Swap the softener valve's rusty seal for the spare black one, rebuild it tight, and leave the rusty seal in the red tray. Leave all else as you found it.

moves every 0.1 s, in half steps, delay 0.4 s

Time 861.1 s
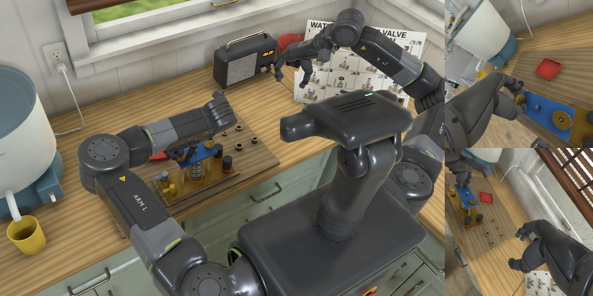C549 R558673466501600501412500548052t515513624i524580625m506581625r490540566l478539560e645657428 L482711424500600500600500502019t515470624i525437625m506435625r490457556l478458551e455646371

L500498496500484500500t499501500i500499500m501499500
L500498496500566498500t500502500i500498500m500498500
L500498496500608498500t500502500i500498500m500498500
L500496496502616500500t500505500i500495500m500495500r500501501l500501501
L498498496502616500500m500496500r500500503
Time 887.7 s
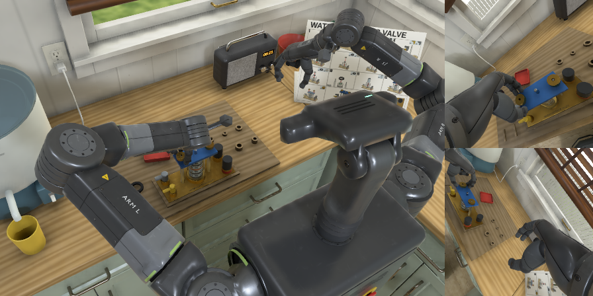C549 R558673465501600501412500548052t515513624i524580625m506581625r490540566l478539560e645657428 L482710424501600500536500407031t515477624i524431626m506431625r490460566l478461559e439630348

L498498500500556498500t500499500i499502499m500502499
L496496500502528500500t500492497i499505498m500507497r500500499l501500499e488522492
L496498498502484500500t501483495i498508497m500511496r500500497l501500497e488524494
L498498496500452500500t501477492i499510497m500510496e492528504
L498496498500442500500r500500497e496524510
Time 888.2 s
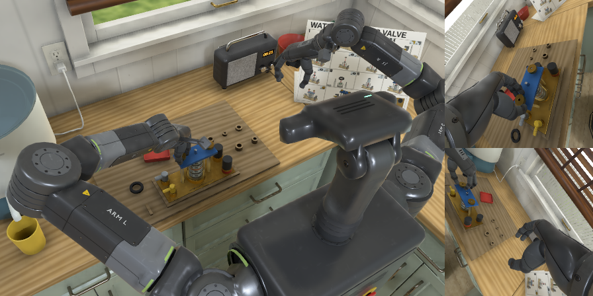C549 R558673466501600501412500548052t515513624i524580625m506581625r490540566l478539560e645657428 L482710424501600499470500405022t515473625i524437626m506433626r490460566l478461559e434631341

L498496498500428500500i498511497m499511496r500500497l500500498
L500496498500412500500l500500498
L500496498500398500500r500500497l500499498
L498498498498392500500i498511496r500500497l501499498
L498498498498386500500
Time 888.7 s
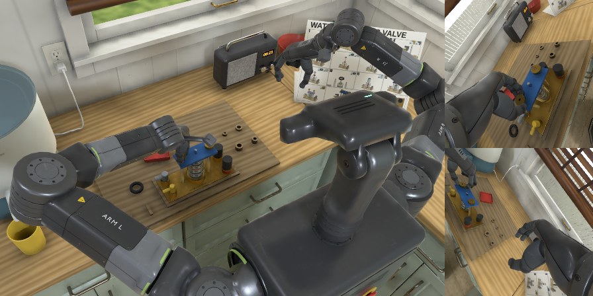C549 R558673466501600501412500548052t515513624i524580625m506581625r490540566l478539560e645657428 L482710424501600500506500400019t515471624i524438625m506435625r490460562l479461556e433636342

L498496496498384500500r500499497l500499498e575498580
L500496496498384500500
L500496496498384500500
L500496496498384500500r499499499l500499499
L502498494498386500500e562518548
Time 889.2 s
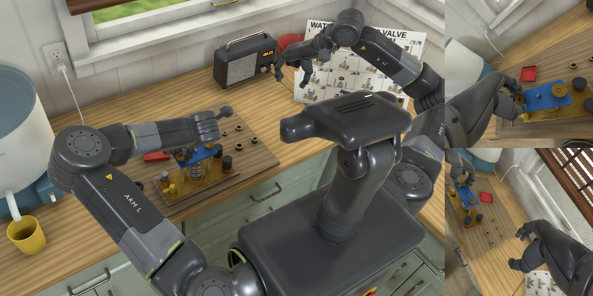C549 R558673466501600501412500548052t515513624i524580625m506581625r490540566l478539560e645657428 L482710424502600500586499449019t515471624i524438625m505436625r491460558l479459553e447636361

L502498494498386500500t501488497i499506498m500506498r500499500e557512538
L502496496498386500500t500499500i500501500m500501500r501501500l500501501e553510532
L502496496500426498500t500501500i500499500m500499500
L502498496502514498500t499502500m500498500e506482500
L502500496502584498500t500502499i499499499m500499499
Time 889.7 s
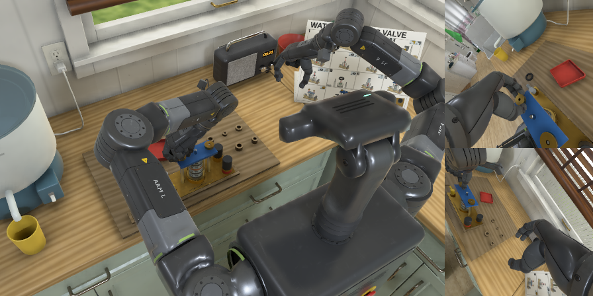C549 R558673466501600501412500548052t515513624i524580625m506581625r490540566l478539560e645657428 L481710424501600500587499548019t515471624i524437625m505435625r490458557l478458551e463640374

L500498496502614500500t500503500i499499500m500498500
L498498498502618500500t500505500i499495499m500495500r499500503l500500502e453472462
L498498498500616500500m501496500r499501504l501501504
L498498498500616500500m501498500r499500507l500501503
L498498496502616500500i500499500r500500505
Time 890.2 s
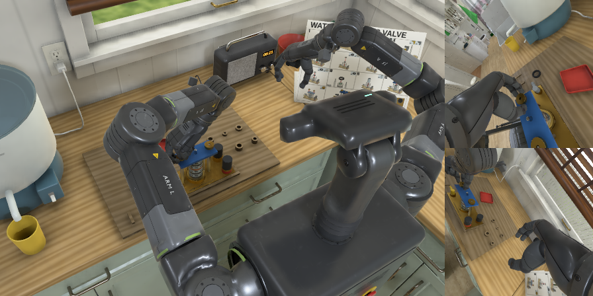C549 R558673465501600501412500548052t515513624i524580625m506581625r490540566l478539560e645657428 L482710424501600501594499533025t515473623i524433626m505432625r491459557l478459552e463635372

L500498496502616500500l500500502
L500498494502616500500t500500501r500500502
L498498496502614498500t500496500i500503500m500505500r500500502l501501504e431508420
L498498496502612498500t500491500i500509500
L498498496502602498500t500495500i500504500m500505500e464496441
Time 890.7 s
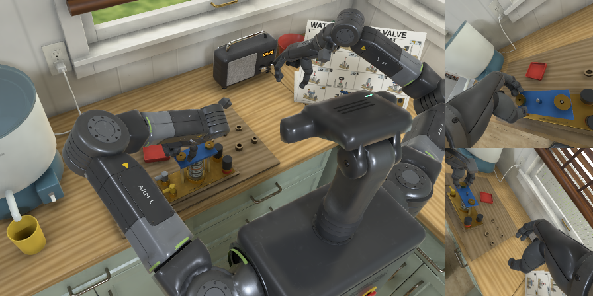C549 R558673466501600501412500548052t515513624i524580625m506581625r490540566l478539560e645657428 L482710424501600500576499435033t515477624i524429625m506429625r490460564l478460556e447631358

L498500496502584498500t500497500i500504500m500505500
L498498498502568498500i499500500m500502499
L498498500502562498500t500490497i499505499m500505498r500500498l500499498
L498496498502534498500t501481494i499508498m500508496r500500497l500500497e486522488
L498496498502488500500l501500497
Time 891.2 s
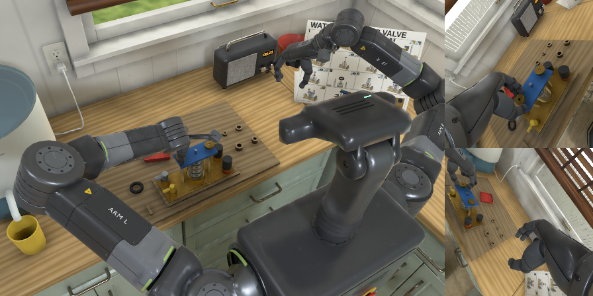C549 R558673466501600501412500548052t515513624i524580625m506581625r490540566l478539560e645657428 L482710424500600500492500400023t515472624i524434625m506434626r490460566l479461560e435631342

L500496498500452500500t501480494i499508498m500508497r500500497l501500497
L500496498500438500500t500487496i499505498m500506498r500500497
L500496500500424500500l500500498
L500496500500410500500t501487496r500500497l500500498
L500496500500398500500t502485496l500500498
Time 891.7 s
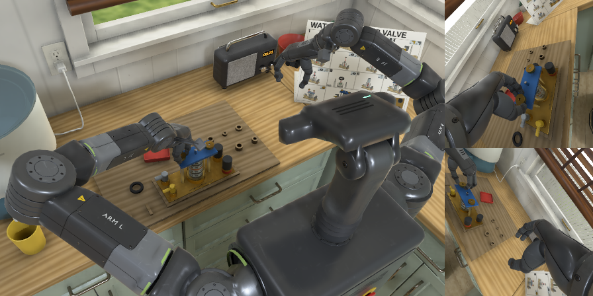C549 R558673465501600501412500548052t515513624i524580625m506581625r490540566l478539560e645657428 L482710424501600500482500402020t515470624i524436625m507435625r490460563l479461556e434632341

L500496498498388500500t502483495i499506499m499508497r500499497l500499498
L500496498498386500500t502481494i499507498m499509496l500499498
L500496498498382500500t503480493i499508497m499510496e577498578
L498496498498384500500t503478493i498510497m500511496r499499499l500499499
L500496496498384500500r499499499l500499499
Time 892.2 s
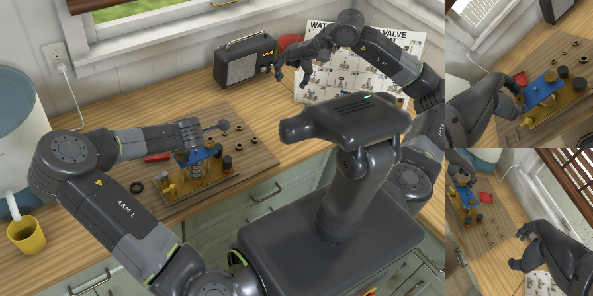C549 R558673466501600501412500548052t515513624i524580625m506581625r490540566l478539560e645657428 L482710424502600500567499426020t515471624i524436625m506434625r490460558l479460553e443631353

L500496496498382500500
L500496496496382500500
L500498496496384498500t501489497i499505499m500506498
L500500498498384498500t499500500i500501500m500501500
L502500496500434500500t499501500i500499500m500499500
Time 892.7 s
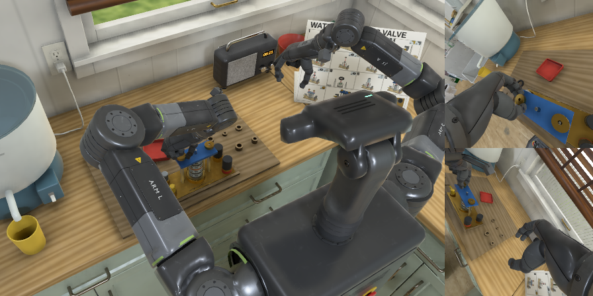C549 R558673466501600501412500548052t515513624i524580625m506581625r490540566l478539560e645657428 L482710424501600501599499510019t515470624i523436625m506434625r490459557l478459551e459634370

L502498496500522500500t499502500m500499500
L502496496502590500500t499502499i500498499m500498499
L500498496502614500500t500503500m500498500e469456469
L500498496502616500500t500504500i500497500m500496500
L498496496500616500500i500497500m500497500
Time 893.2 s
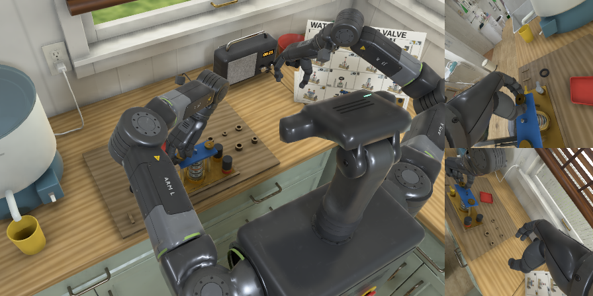C549 R558673466501600501412500548052t515513624i524580625m506581625r490540566l478539560e645657428 L482710424501600500575499566023t515472624i524434625m507433626r490459557l478459551e465641375

L498498496500614500500i500498500m500499500
L498498496502616500500t500502500r500500502l500501502
L500498496502616500500r500501504l500501503e432488430
L498498496502614500500i500499501l501503504
L498498496502614500500r500501506l501501505
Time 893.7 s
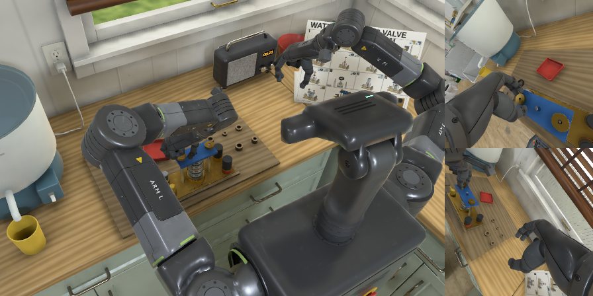C549 R558673466501600501412500548052t515513624i524580625m506581625r490540566l478539560e645657428 L482710424501600500595499469031t515476624i524430625m507429625r490459557l478459551e454631365

L498498496502612498500e444512426
L498498498502602498500t500496501i500504500m500505500r500500505l500500504e470488445
L498498500502580498500i500506500e491478468
L498496500502564498500t500496500i500506500m500505500
L498498500502558498500t500494500i500506500m500505500
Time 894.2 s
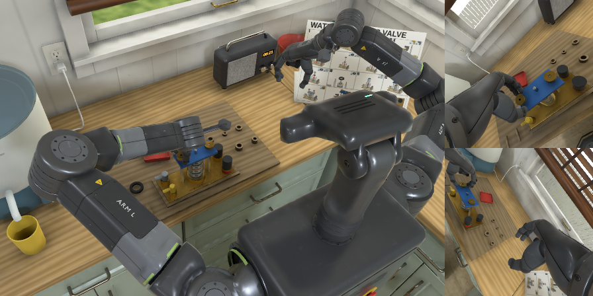C549 R558673466501600501412500548052t515513624i524580625m506581625r490540566l478539560e645657428 L482710424500600499522499402033t515477624i524429626m507429625r490460563l479461557e437631346

L496496500502544500500t501494499i500502499m500503499e482530489
L496496498502524500500t501486496i499505498m499506497r500500497l501499498
Lt502477493i498508497m499509496
Lt501477492i498509497m499509496r500500497l501499497
Li499511497m500511496r500500497l501500498
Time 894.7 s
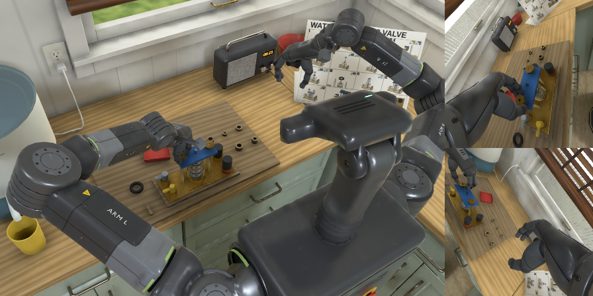C549 R558673466501600501412500548052t515513624i524580625m506581625r490540566l478539560e645657428 L482710424501600500464500407022t515473625i524437626m507435626r490460566l478461559e434631340

L498498500500486500500r500500497l500500498e502498502
L498498498498464500500l500500498e500504504
L498498498498448502500t500478493r500500497l500500498e496518506
L498498498500440502500e498522512
L498498498502432502500i498509497m499512495r500499497l500499498
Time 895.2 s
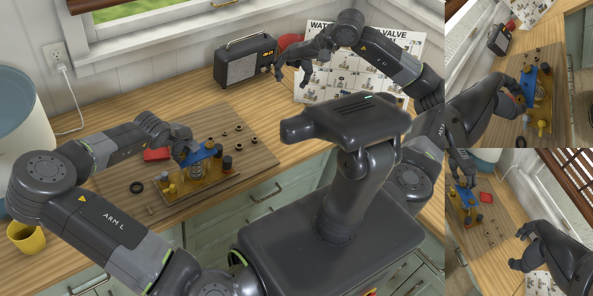C549 R558673466501600501412500548052t515513624i524580625m506581625r490540566l478539560e645657428 L482710424501600500463500407019t516471624i524438625m506435625r490460562l479460556e433633340

L498498498500414502500
L498498498500398500500
L498498500500390500500r500499498l500499498
L498498498500386502500e567492580
L498498498500384502500
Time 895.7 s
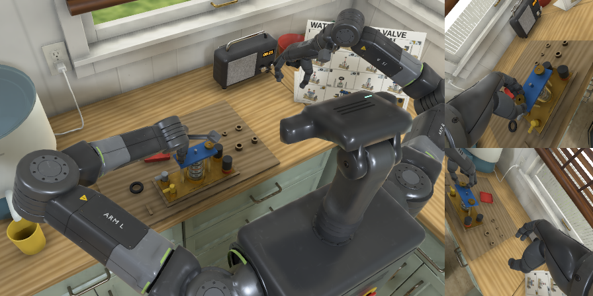C549 R558673466501600501412500548052t515513624i524580625m506581625r490540566l478539560e645657428 L482710424500600499530499405019t516470624i524438625m506435625r490459558l478459553e435636345

L498498496500384502500t499478492r500498499
L498498496500384500500
L498498496498386500500
L498498496498386500500e562520548
L500498494498384500500e561510540
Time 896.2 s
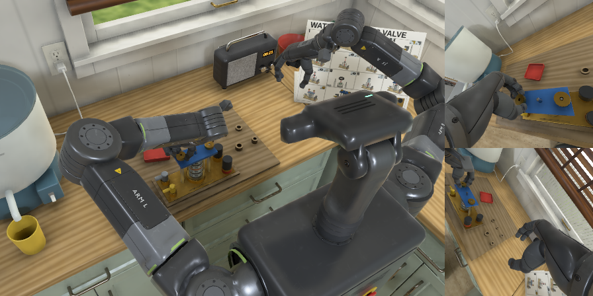C549 R558673466501600501412500548052t515513624i524580625m506581625r490540566l478539560e645657428 L482710424500600501597500476019t515470624i524438625m506435625r490457556l478458551e451636364

L500498494500384502500e557504532
L500496496500400500500
L502496496500442500500
L502498494500480500500
hold
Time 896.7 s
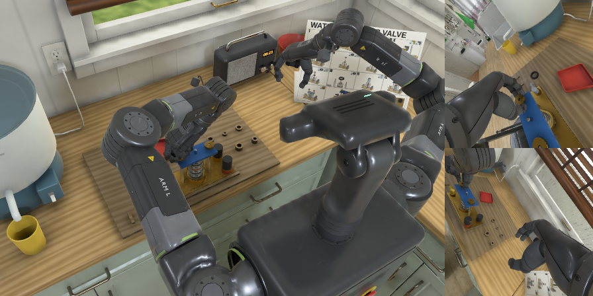C549 R558673466501600501412500548052t515513624i524580625m506581625r490540566l478539560e644657429 L481710424500600500577500564019t515470624i524438625m506435625r490457556l478458551e466640375

hold
L502498496t500480493
L502494496t500482494i498508497m500511495
L502490496m500511496
L502488496t499483495i498507498
L500488496m500510496
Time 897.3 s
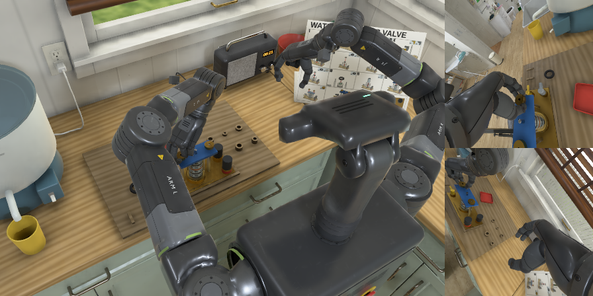C549 R558673466501600501412500548052t515513624i524580625m506581625r490540566l478539560e645657428 L481710424499600500556501583019t515470624i524438625m506435625r490457556l478458551e468642377

L500488496t499484495e502490498
L500488496e506486500
Lt502484495i499506498e502496500
hold
L498498498
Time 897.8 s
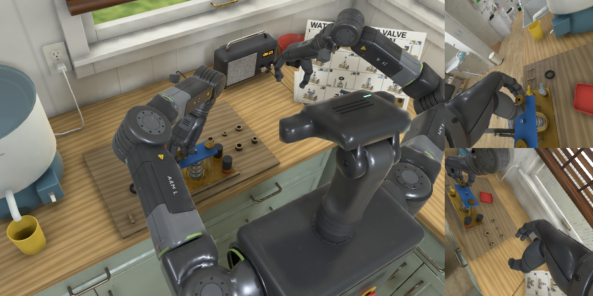C549 R558673466501600501412500548052t515513624i524580625m506581625r490540566l478539560e645657428 L481708424500600499557501582019t513471624i524438625m506434626r490457556l478458551e468640377

hold
L498492498500504500500
L498476496500518500500
L490466494500534498500
L466468491500552498500
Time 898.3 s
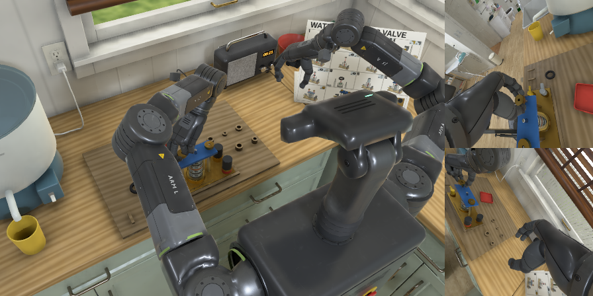C549 R558673466501600501412500548052t515513624i524580625m506581625r490540566l478539560e645657428 L481707424500600500557501582019t513471624i524438625m506435625r490457556l478458551e468640377

L438480486500564500500
L417490481500570500500
L405498479500574500500e426468430
L401500477500578500500e421474421
L405502477500578500500e421484413
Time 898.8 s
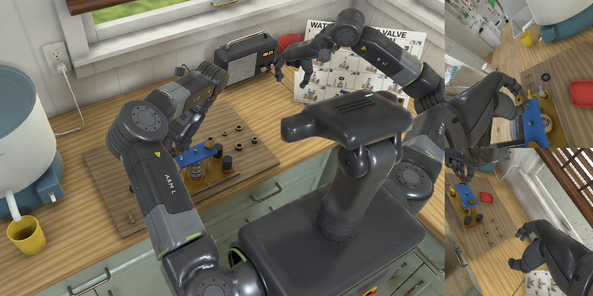C549 R558673466501600501412500548052t515513624i524580625m506581625r490540566l478539560e645657428 L477701424500600499578500562019t513471624i524438625m506435625r490457556l478458551e461633371

L411506479500578500500e423496407
L415516481500578500500e427508404
L425534482502576500500t503484495e435520408
L436554486502572498500e443538420
L454578488500566498500e448566434
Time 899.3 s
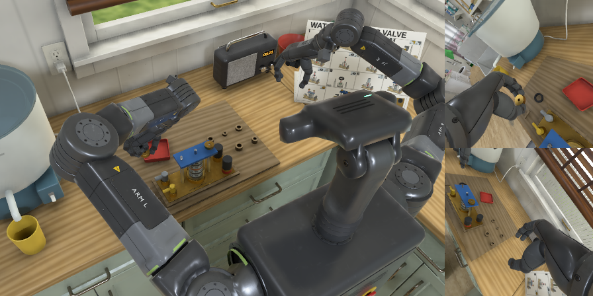C549 R558673466501600501412500548052t515513624i524580625m506581625r490540566l478539560e645657428 L453702419500600499600500499019t513471624i524438625m506435625r490457556l478458551e441628350

L468592491500560500500e456580449
L478598493502554500500e471568465
L486590494502546500500e479562473
L490574494502538500500e485558480
L492556496502526500500e489544484
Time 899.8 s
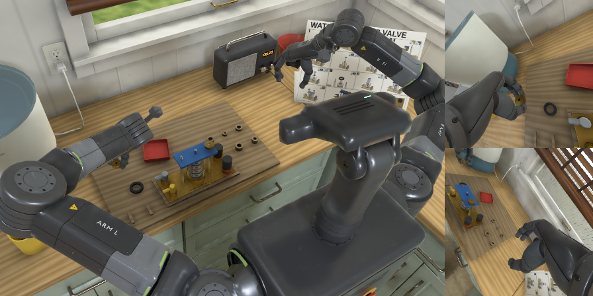C549 R558673466501600501412500548052t515513624i524580625m506581625r490540566l478539560e645657428 L436718415500600498575499434019t515471624i524438625m506435625r490457556l478458551e427640331

L496542498502514498500
L500534500
L500530498500500500500
L500524498
L500512498
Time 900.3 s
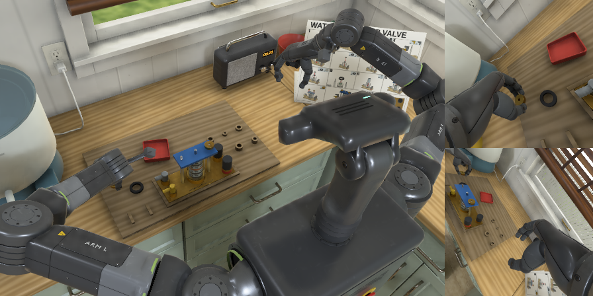C549 R558673465501600501412500548052t515513624i524580625m506581625r490540566l478539560e645657428 L433736415500600499552499415019t515471624i524438625m506435625r490457556l478458551e423652326

hold
hold
hold
hold
L502498498
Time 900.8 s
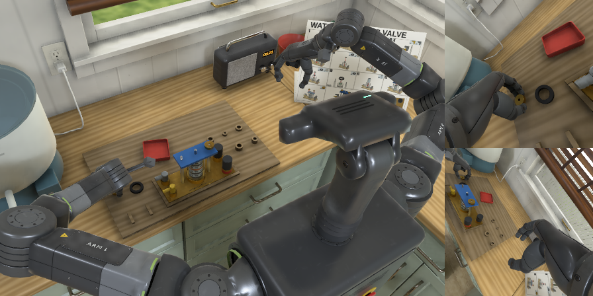C549 R558673465501600501412500548052t515513624i524580625m506581625r490540566l478539560e645657428 L433742415500600499552499415019t515471624i524438625m506435625r490457556l478458551e423655327

L502496500
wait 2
L502498498
hold
Lt500489497i499504499m500507497
Lt500498500i500501500m500502500
Lt500501500i500499500m500499500
Lt500501500i500498500m500498500
Lt500501500i500498500m500498500
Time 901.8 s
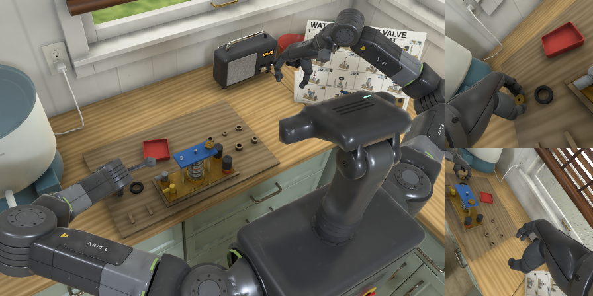C549 R558673466501600501412500548052t515513624i524580625m506581625r490540566l478539560e645657428 L433742415500600499552499415019t515471624i524438625m506435625r490457556l478458551e424655328

Lt500502500i500497500m500498500
Lt500504500i500497500m500497500
Lt500503500i500497500
Li500497500r500501502l500501501
Lr500502506l501502505
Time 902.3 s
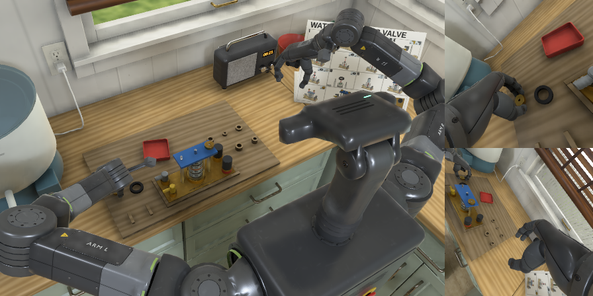C549 R558673466501600501412500548052t515513624i524580625m506581625r490540566l478539560e645657428 L433742415500600499552499415024t515473624i524435625m506432626r490457556l478458551e424655328

L500490498t501503500i500496500m500498500r500502504l500502504
L500468498t501504500i500495500m500497500r500502507l501502504
L502442498500504500500l501502503
L510416500500516500500r500501505l501501503
L518400503500526500500
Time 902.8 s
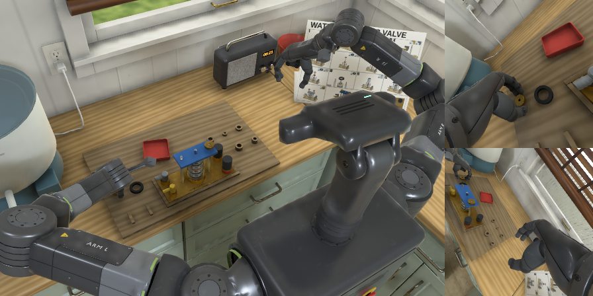C549 R558673466501600501412500548052t515513624i524580625m506581625r490540566l478539560e645657428 L433741415500600499552499415031t515477624i524431625m506429626r490459560l478460555e424655327

L524390505502532500500e503442474
L532392507500536500500l500499501
L546398512500538500500
L565416520500538500500
L587442525500536500500l500500501
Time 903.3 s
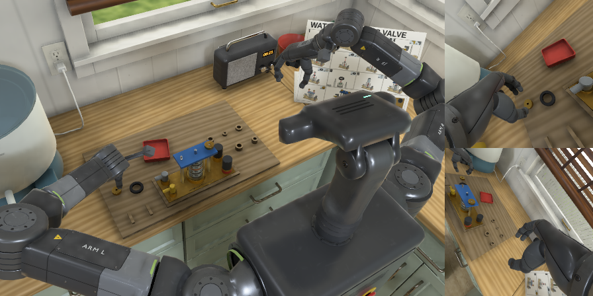C549 R558673465501600501412500548052t515513624i524580625m506581625r490540566l478539560e645657428 L436723416500600500541500409038t515480624i524427625m506427626r490460566l479462558e423644322

L599468529500532500500e520476547
L607486532500528500500e524480559
L609496532500526500500e528486567
L611502532500524498500e530494569
L611502532500524498500e534496571
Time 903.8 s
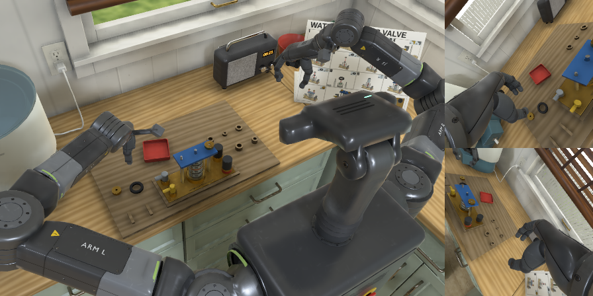C549 R558673465501600501412500548052t515513624i524580625m506581625r490540566l478539560e645657428 L455702421499600500506500400038t515480624i524426625m506427626r490460566l479461559e427635326

L609502532500524500500e540496573
L605502531502524500500e542498569
L597502529502522500500e542502563
L579504523502522498500e536506551
L550512512500522498500e521514533
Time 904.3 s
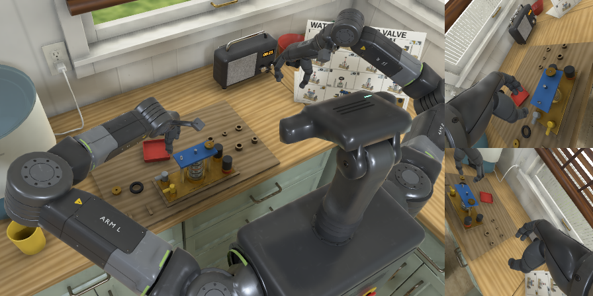C549 R558673466501600501412500548052t515513624i524580625m506581625r490540566l478539560e645657428 L483702431499600499484499401038t515480624i524426625m506427626r490460566l479461560e435632344

L524516503500520500500
L506510500502512500500
hold
hold
hold
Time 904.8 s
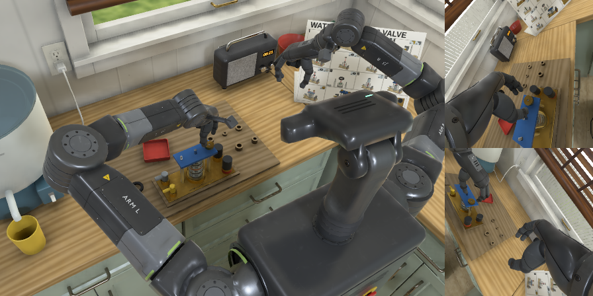C549 R558673466501600501412500548052t515513624i524580625m506581625r490540566l478539560e645657428 L501704436499600500466499406038t515480624i524426625m506427626r490460566l479461560e443635356

hold
hold
hold
L498498496
hold
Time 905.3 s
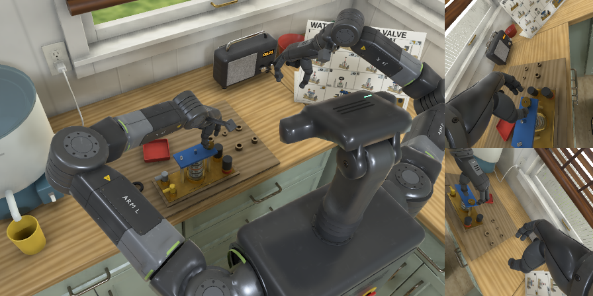C549 R558673466501600501412500548052t515513624i524580625m506581625r490540566l478539560e645657428 L501705436500600500463500407038t515480624i524426625m506427626r490460566l479461560e443635356

L500498496
hold
L500498496
L500506496
L498520496t500499500m500502500
L498528496m500501500
L500526496500502498500t500490498i499504499m500505498r500500499l500500499
